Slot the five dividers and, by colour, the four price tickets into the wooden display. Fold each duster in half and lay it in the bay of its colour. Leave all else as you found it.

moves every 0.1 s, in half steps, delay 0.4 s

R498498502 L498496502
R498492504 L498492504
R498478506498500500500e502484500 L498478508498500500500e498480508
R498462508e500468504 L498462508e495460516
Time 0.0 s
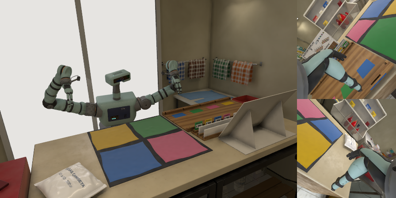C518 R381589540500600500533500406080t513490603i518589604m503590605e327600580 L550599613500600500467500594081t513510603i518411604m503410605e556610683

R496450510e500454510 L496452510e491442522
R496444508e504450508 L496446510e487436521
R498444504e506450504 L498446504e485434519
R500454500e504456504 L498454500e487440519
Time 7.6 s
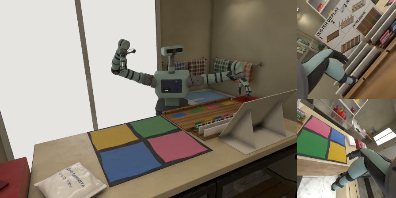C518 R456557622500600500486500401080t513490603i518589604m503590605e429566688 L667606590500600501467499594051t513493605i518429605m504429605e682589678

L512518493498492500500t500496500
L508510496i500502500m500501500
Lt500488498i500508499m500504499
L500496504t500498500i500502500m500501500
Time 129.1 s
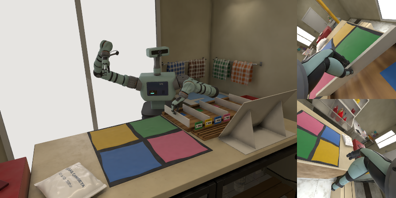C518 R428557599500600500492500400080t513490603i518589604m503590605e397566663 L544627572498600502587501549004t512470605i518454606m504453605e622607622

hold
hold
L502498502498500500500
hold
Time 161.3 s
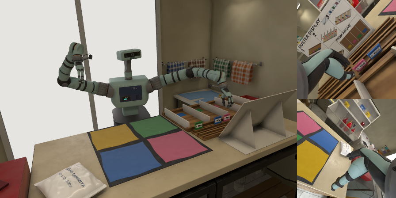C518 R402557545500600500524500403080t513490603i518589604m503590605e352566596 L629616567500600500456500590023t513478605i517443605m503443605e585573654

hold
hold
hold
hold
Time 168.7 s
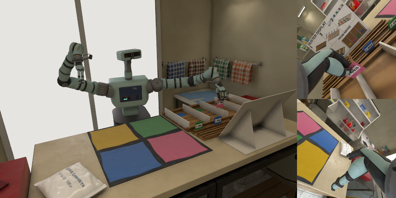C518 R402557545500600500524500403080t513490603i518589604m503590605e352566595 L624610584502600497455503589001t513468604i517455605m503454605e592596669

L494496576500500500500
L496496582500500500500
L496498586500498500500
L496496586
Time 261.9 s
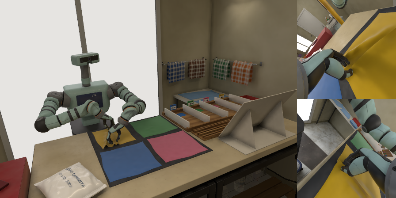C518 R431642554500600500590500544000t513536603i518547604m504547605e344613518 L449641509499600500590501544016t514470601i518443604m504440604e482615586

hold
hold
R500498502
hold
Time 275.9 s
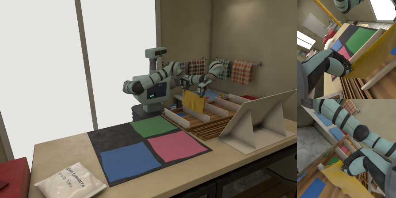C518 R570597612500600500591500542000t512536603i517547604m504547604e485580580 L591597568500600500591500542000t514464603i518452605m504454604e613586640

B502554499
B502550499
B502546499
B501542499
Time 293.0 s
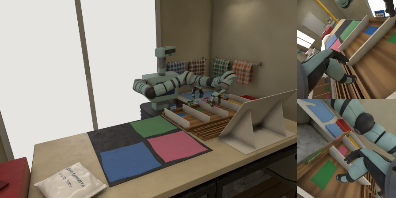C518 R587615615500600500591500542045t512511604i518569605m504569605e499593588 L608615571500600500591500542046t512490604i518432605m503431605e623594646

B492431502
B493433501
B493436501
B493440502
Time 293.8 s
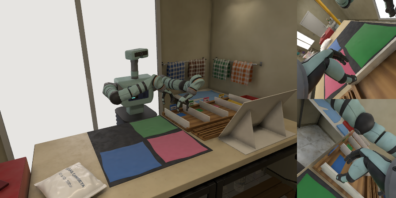C518 R530615596501600500590499543045t512511604i518569605m504569605e442593568 L551615552500600500590500543046t512490604i518432605m503431605e565594627

B496464501
B497470500
B497477500
B498484501
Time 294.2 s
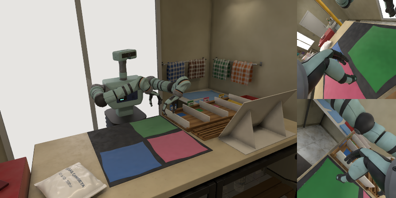C518 R507615588501600500590499544045t512511604i518569605m504569605e420593560 L529615544500600500590500543046t512490604i518432605m503431605e543594620

B499490501
hold
hold
hold
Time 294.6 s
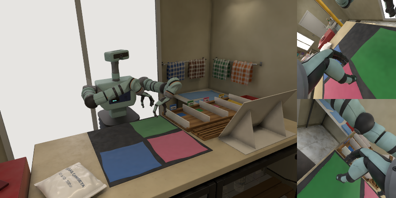C518 R494615583501600500590499544045t512511604i518569605m504569605e407593556 L516615539500600500590500544046t512490604i518432605m503431605e530594615

hold
hold
hold
R496512502 L496512504
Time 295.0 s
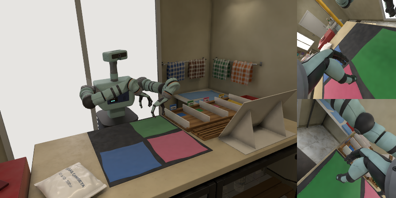C518 R492616583500600500590499544045t512511604i518569605m504569605e405593555 L514615539500600500590500544046t512490604i518432605m503431605e527594615

R498528504 L498528506
R500542506 L500544506
R502552504 L498552504
R500558504 L498556504498500502500
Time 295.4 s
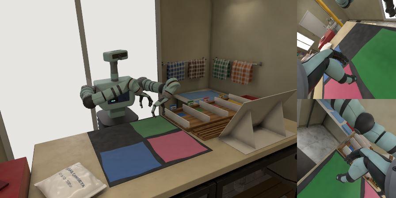C518 R493616583500600500590500544045t512511604i518569605m504569605e405593555 L514615539500600500590500544046t512490604i518432605m503431605e527594615

R498556506500500498500 L498556506
R498544504 L498546506
R498532504 L496532504
R498516504 L496516504
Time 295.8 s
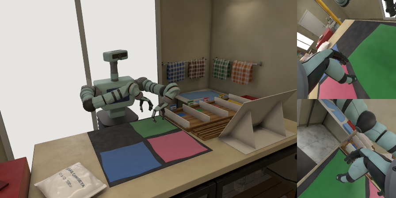C518 R493625583500600500590500544045t512511604i518569605m504569605e404600554 L514625539500600500590500544046t512490604i518432605m503431605e530601616

hold
R498498502
hold
R498498502 L498500502
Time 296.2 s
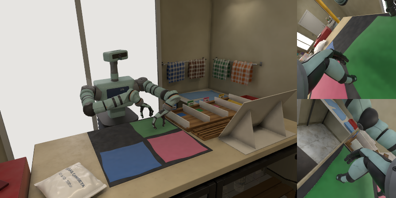C518 R493636584501600500590499544045t512511604i518569605m504569605e403607555 L514636540499600499590501544046t512490604i518432605m503431605e531609618

R500508502 L500508502
R500518502 L500518504
R500518502 L498518504
R498516502 L498514504
R498512502 L498510504
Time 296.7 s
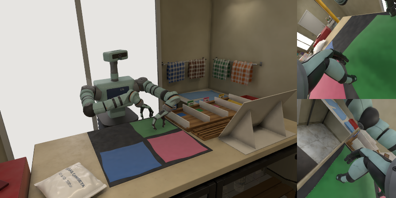C518 R493637584501600500590499544045t512511604i518569605m504569605e403608555 L514637540499600499590501544046t512490604i518432605m503431605e531609618

R498508502 L498508502
L498504502
hold
Rt501499500
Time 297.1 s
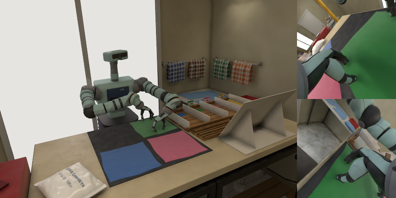C518 R493641584501600500590499544045t512511604i518569605m504569605e403610555 L515641540499600499590501544046t512490604i518432605m503431605e531612619

hold
Rt501501500i500498500m500498500 Lt501498500i500502500m500502500
Rt501507500i500496500 Lt501493500i500504500
Rt501513499i500492500m500496500 Lt501486499i500508500m500504500
Rt502519498i500490499m500494499 Lt502481498i500510499m500506499
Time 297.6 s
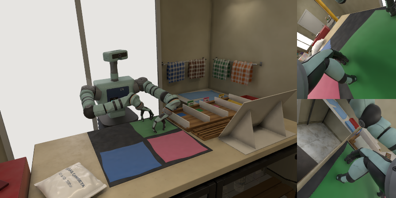C518 R493642584501600500590499544045t512510604i518569605m504569605e403611555 L514642540499600499590501544046t512490604i518432605m503432605e531612619

Rt502518497i500491499m500494499 Lt502482497i500509498m500506499
Ri500492499m500494499 Li500507499m500507499
Rt501508498i500496499 Lt500493499i500503500
Rt500501500i500498500m500498500 Lt499500500i500499500m500503500
Rt500495502i500501501 Lt499506502i500497501m500502501
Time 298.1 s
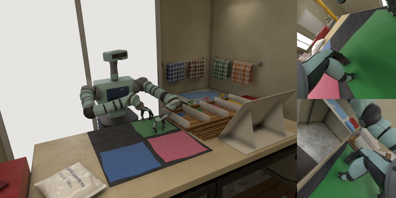C518 R493642584501600500590499544030t513519604i518561605m504565605e403611555 L515642540500600499590501544030t513481604i518440605m503435605e531612619

Rt500491502i500504501m500500501 Lt499509502i500495501m500501501
Rt500494502i500502501m500499501 Lt500506502i500498501
Rt500500501i500500501m500500501 Lt500501501i500501500
Rt501507499i500496499m500498499 Lt500494499i500505499m500502499
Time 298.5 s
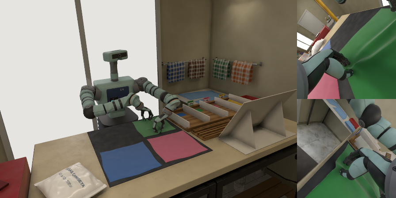C518 R493642584501600500590499544019t513527602i518557604m504560604e403611555 L514642540499600499590501544019t513473602i518444604m504439604e531613619

R498502502t501510498i500493499m500496499 Lt501491498i500507499m500504499
Rt501511497i500493498 Lt501490498i500506499
Rt501513496i500493498m500496499 Lt501488496i500506498m500505499
Rt501510497m500497499 Lt501490497i500506498m500505499
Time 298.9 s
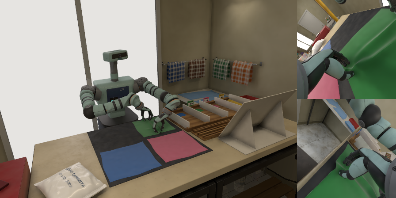C518 R493642584501600500590499544022t513523604i517557605m504560605e403611555 L514642540499600499590501544023t513476604i518442605m503439605e531612619

Ri500496499m500497499 Lm500505499
Rt501504499i500496499m500497500 Lt500496499
Rt501505499m500497500 Lt500496499i499503500m500504500
Ri500495499 Lt500495499m500503500
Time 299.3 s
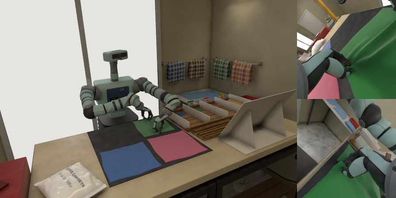C518 R493642584501600500590499544005t514534601i517549603m504556604e403611555 L514642540499600499590501544007t514466601i518450603m504442604e531612619

Rt500506498m500497500 Li500504499m500503500
Ri500494499 Lt501494498i500505498m500504499
Rt501507498m500498500 Li500506499
Ri499493498m500498500 Lt500494498
Rt501508497 Li500506498m500502500
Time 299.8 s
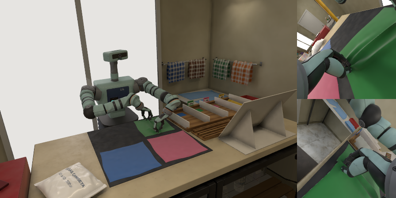C518 R493642584501600500590499544002t514536601i518549603m504553604e403611555 L514642540499600499590501544002t514464601i517451603m504445604e531613619

Rt501509497i499492498m500498500 Lt500493498i500507498
Lm500502500
Rt501504499i500495499m500499500 Lt500492497m500503499
R498500500500500498500t500496501i501501500m500502501 Li499507497
Rt499487502i501508501m500507501 Li499508497
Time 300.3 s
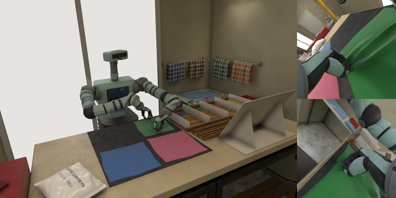C518 R493642584501600500590499544000t513536602i517548604m504550604e403611555 L514642540499600499590501544000t514463602i518452604m504449604e531612619

Rt499486502i501509501m500507501
Rt499486502i500510501
Rt500488501i500509500
Rt500489501i500507500m500501500
Rt500489501i500506500m500502500
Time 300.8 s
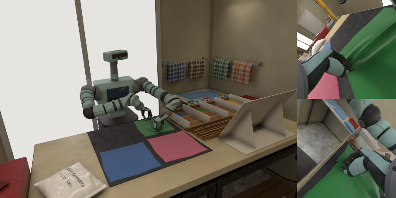C518 R493642584502600501590498544005t513533603i517549604m504551605e403612555 L514642540499600499590501544000t514463602i518452604m503450604e531612619

Rt500487501m500504500
Rt500486501m500504500
Rt501485500i500502500m500505500
Rt501486500i500501500
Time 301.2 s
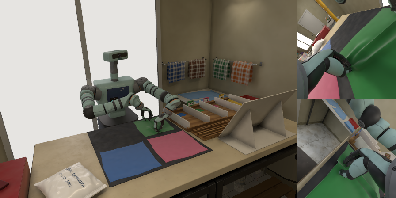C518 R494642584502600501590498544021t512524604i518559605m504556605e403612555 L515642540499600499590501544000t514463602i518452604m503450604e531612619

hold
Rt500488500i500503500m500504500
hold
hold
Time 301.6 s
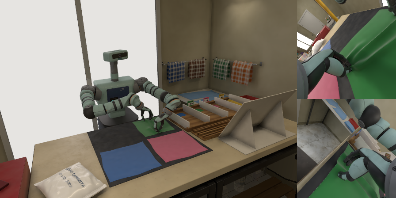C518 R494642584502600500590498544032t513517604i518563605m504561605e403611555 L515642540499600499590501544000t514463602i518452604m503450604e531612619

Rt500495500i500499500m500499500
Rt500507500i500495499m500496499
Rt501515499i500491499m500494499
Rt501518498i500490499m500495499
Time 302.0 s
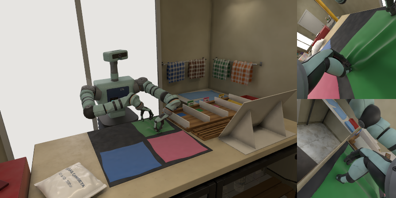C518 R494642584502600500590498544043t513509604i518565605m503565605e403611555 L515642540499600499590501544000t514463602i518452604m503450604e531612619

Rt500503501i500505501m500504501
Rt499498501 Lt501491496
Rt499495501
Rt499495500
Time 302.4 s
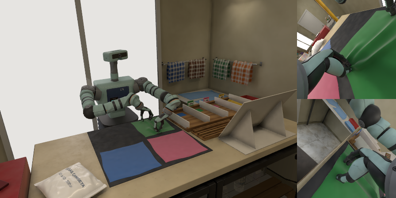C518 R493642584502600500590498544034t513513604i518559604m504561604e403611555 L514642540499600499590501544000t514463602i517452604m503450604e531612619

R498500500t499492500i500503500m500503500
R498494500500500502500t499491500i500503500
R502490502500500504500t499491500
R508490504t500497500 L498500502
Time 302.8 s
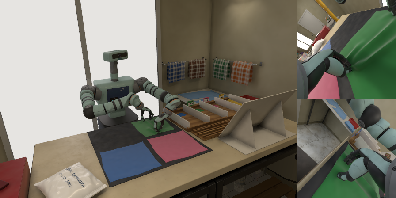C518 R493642584502600500590498544037t513516604i518565605m503565605e403611555 L514642540499600499590501544000t514463602i517452604m503450604e531612619

R508494506t501501500
R506500506t501503500
R502504502
R500508500
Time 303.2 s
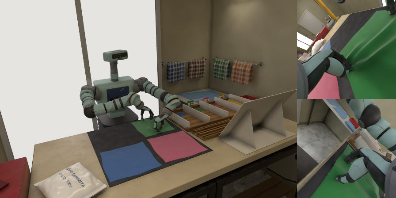C518 R494641584500600500590500544048t512508604i518568605m503568605e404610555 L514642540499600499590501544000t514463602i518452604m503450604e531612619

R498506502
hold
hold
Rt500503500i500498500m500499500
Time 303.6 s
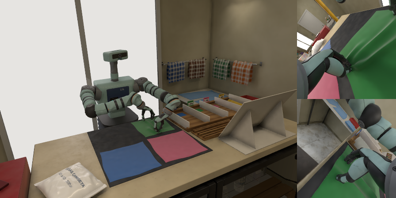C518 R495642585500600500590500544046t513510604i518568605m503568605e406610556 L514642540499600499590501544000t514463602i518452604m503450604e531612619

Rt501509500i500494500m500497500
Rt501516498i500490499m500495499
Rt501518497i500489498m500494499
R498504500t501516497i500489498m500494499
R498502500t501509499m500495500
Rt500501500i500495500
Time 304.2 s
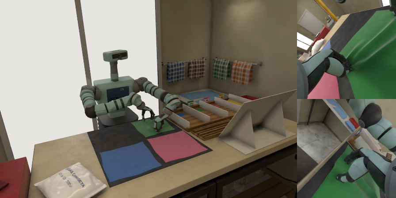C518 R495642585500600500590500544042t513512604i518567605m503567605e406610556 L514642540499600499590501544000t514463602i518452604m503450604e531612619

Rt500498501
Rt500496501i500500501m500499500
Rt500493502i500503501m500500501
Rt500491502i500505501m500501501
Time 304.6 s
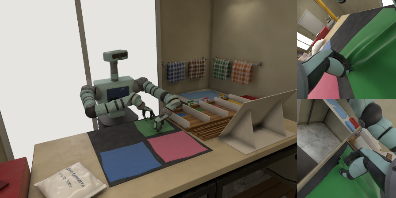C518 R496642585500600500590500544019t513527602i518557604m503561604e406611556 L514642540499600499590501544000t514463602i517452604m503450604e531612619

Rt500492501i500506501m500501501
Rt500491501i500506501
Rt500491501m500501501
Ri500506500m500502500
Rt500495500i500503500m500499500
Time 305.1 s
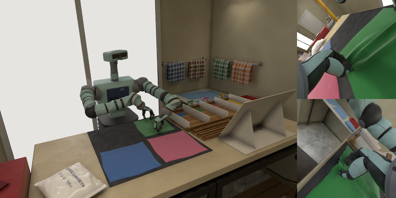C518 R495642585500600500590500544024t513523604i518558605m503561605e406611556 L514642540499600499590501544000t514463602i517452604m503450604e531612619

hold
Rt500503500i500498500
Rt501510498i500494499m500497499
Rt501516497i500490499m500495499
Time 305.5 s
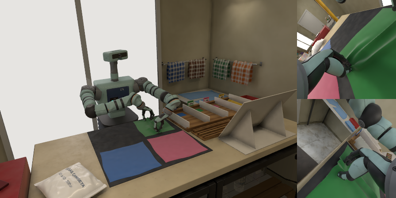C518 R495642585500600500590500544031t513518604i518562605m503562605e406610556 L514642540499600499590501544000t514463602i517452604m503450604e531612619

Rt501517496i500490498
Ri500491498m500496499
Ri500492498m500497499
Rt500499501i500496500m500498500
Rt499496502i500498500m500500501
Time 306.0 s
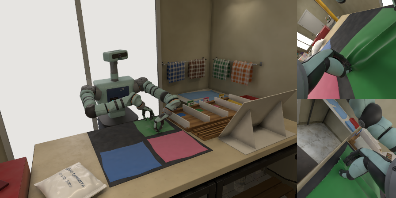C518 R496642585500600500590500544018t513528602i518559605m503558604e406611556 L514642540499600499590501544000t514463602i517452604m503450604e531612619

Rt499495502i500499500
Rt499495502m500500501
Ri500500501
Rt500497501
Rt500497501
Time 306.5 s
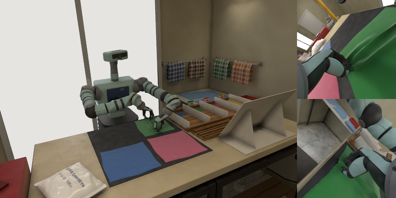C518 R496642585500600500590500544009t514533602i518554604m503555604e406611556 L514642540499600499590501544000t514463602i517452604m503450604e531612619

hold
Rt500500501i500499500m500499500
Rt501505499i500496499m500498499
Rt501510497i500493498m500496499
R498502500m500496499
Ri500493498
R496500500t501508497i499492498m500497499
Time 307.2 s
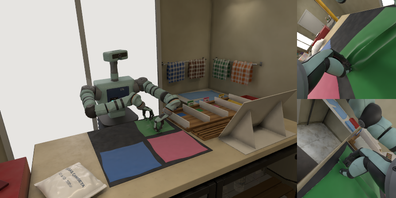C518 R495642585500600500590500544014t513528604i518554605m503555605e406611556 L514642540499600499590501544000t514463602i517452604m503450604e531612619

Rm500497499
Rt501508497i500493498m500497499
Rt501508497i500494498m500497499
hold
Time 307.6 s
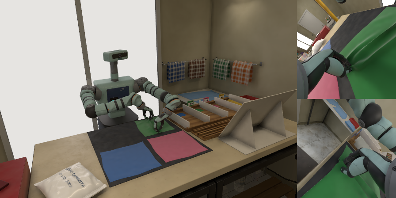C518 R496642585500600500590500544005t513534602i518551604m503552604e406611556 L514642540499600499590501544000t514463602i517452604m503450604e531612619

hold
R498490502i500494498 L498492502
R498482502t501509497 L498482502
R498476500m500497500 L498476502
R498472502i499494498 L498472504
R496468504i499493498 L498468504500500498500m500502500
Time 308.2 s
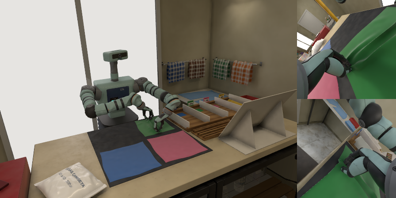C518 R495642585500600500590500544002t513535602i517549604m503550604e406611556 L514642540499600499590501544000t514463602i518452604m503450604e531612619

R496466502t501509497m501497499 L498466504
R498464502 L498464504
R498460502t501510496i500493498m500497499 L498458502
R496456502m500496499 L500454504
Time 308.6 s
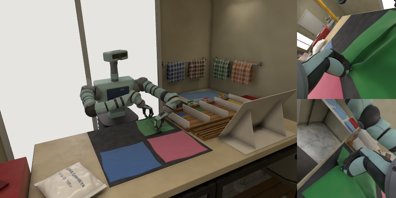C518 R495638585500600500590500544001t513535602i518548604m503549604e406607556 L515638540499600499590501544000t514463602i518452604m503450603e531610619

R494452502t501511496i500492497 L500452506
R492450504 L498450506
R492448504 L496448506
R492448504m500496498 L496448508
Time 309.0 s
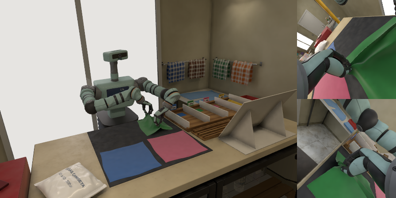C518 R495630585500600500590500544001t513535603i517548604m504549604e406602555 L515631540500600500590500544000t514463602i518452604m503451604e531606618

R492450506 L496448510
R490452508 L494450510
R488452507 L491454512
R488456509 L489456514
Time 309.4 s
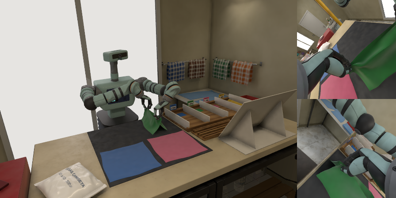C518 R494620585500600500590500544001t513535603i518548604m504548605e406595555 L515620541500600500590500544000t514463602i518452604m503451604e531599617

R487462511 L487460513
R487466511 L487464511t501491497
R487468511 L487470511
R490472510 L487472511
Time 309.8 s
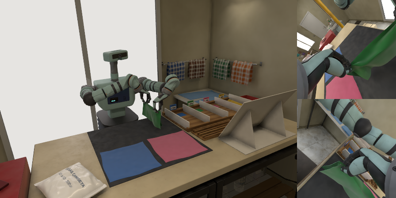C518 R492609586500600500590500544001t513535603i518548604m503548604e406588556 L514609542500600500590500544000t514463602i517452604m503451604e530593617

R490476510 L489474512i500509497m500501500
R490476510 L489478512t501491496m500502499
R492478510 L492480510
R494488506 L494486506t501490496
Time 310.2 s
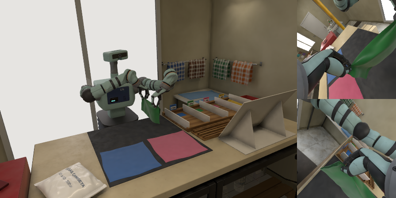C518 R490602588500600500590500544001t513535603i518548604m503548604e405583556 L512602545500600500590500544000t513462602i518452605m503452604e531590617

hold
hold
hold
hold
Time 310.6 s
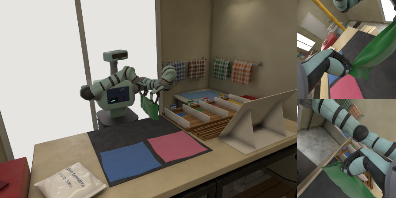C518 R488597590500600500590500544001t513535603i518548604m503548604e404579556 L510597546500600500590500544000t513462602i519452605m503452603e531587618

hold
hold
hold
hold
